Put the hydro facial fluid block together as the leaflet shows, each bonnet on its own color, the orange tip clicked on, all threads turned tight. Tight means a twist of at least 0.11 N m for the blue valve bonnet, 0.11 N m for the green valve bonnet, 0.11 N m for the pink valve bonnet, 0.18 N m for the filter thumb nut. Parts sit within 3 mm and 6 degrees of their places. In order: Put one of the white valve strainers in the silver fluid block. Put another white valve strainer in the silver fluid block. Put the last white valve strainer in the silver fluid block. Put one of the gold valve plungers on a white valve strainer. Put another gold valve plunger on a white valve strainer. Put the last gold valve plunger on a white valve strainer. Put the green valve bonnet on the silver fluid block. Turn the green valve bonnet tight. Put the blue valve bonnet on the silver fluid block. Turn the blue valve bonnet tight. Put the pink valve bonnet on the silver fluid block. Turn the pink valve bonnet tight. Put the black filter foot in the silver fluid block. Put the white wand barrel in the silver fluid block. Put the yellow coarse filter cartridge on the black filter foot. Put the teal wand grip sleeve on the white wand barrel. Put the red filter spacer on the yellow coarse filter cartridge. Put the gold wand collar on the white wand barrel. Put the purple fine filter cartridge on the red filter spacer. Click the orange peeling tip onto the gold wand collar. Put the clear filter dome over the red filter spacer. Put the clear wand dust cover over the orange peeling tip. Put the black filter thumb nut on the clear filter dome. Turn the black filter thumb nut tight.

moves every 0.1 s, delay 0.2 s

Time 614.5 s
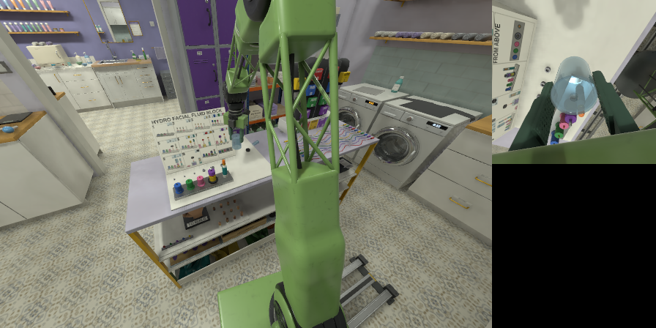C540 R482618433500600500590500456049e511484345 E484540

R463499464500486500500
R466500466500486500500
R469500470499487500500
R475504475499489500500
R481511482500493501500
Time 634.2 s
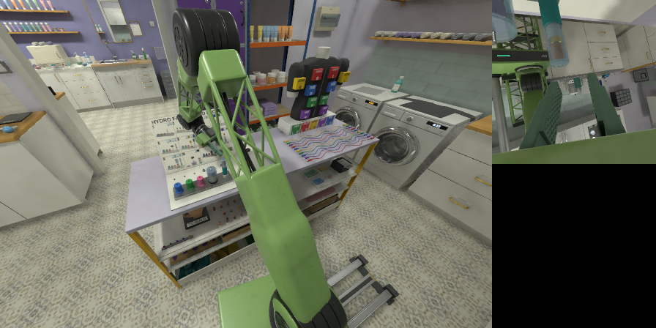C540 R473622413571555455553501585040e474510369 E484540

R521523549509477520500
R522523551507476521500
R521522551505476522500
R520523551503475522500
R519521548501476522500
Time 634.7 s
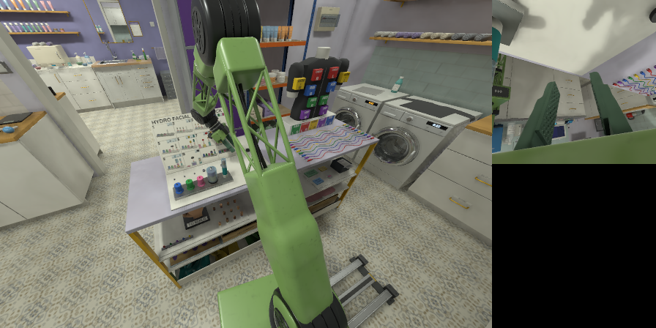C540 R484633438557581490515502599042e485504367 E484540

R516519543499479520500
R515517538497481518500
R514515534497482517500
R513515532496483516500
R511512528496484514500
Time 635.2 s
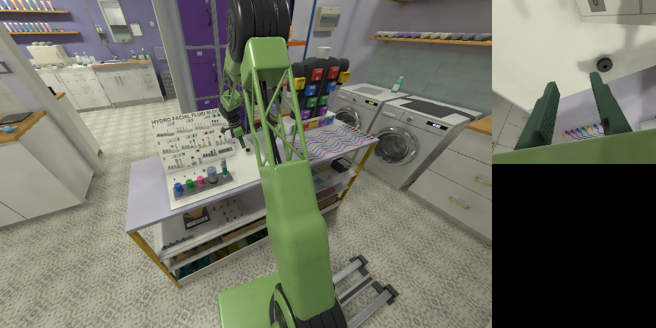C540 R494643462524597504474502597042e502504375 E484540

R507510520496486512500
R504508512497489510500
R505513511499494506500
R506517511500498502500
R503517507
